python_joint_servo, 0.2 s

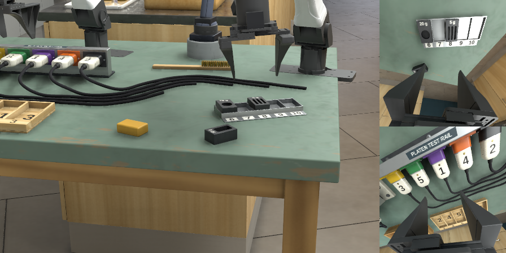R joints 0 23 77 78 88 0, 397 -293 121, 3 4 -100, 0 100 4, 75. L joints 4 33 66 76 97 25, 455 277 100, 9 12 -99, -38 92 8, 75. Camera 1535 607 413, -86 -37 -35, -39 92 -2
right.servo_j([0.000, 0.394, 1.346, 1.367, 1.531, 0.001])
right.gripper.move(0.075)
left.servo_j([0.066, 0.569, 1.160, 1.325, 1.698, 0.443])
left.gripper.move(0.075)

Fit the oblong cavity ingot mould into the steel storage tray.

left.servo_j([0.097, 0.643, 1.064, 1.308, 1.776, 0.651])
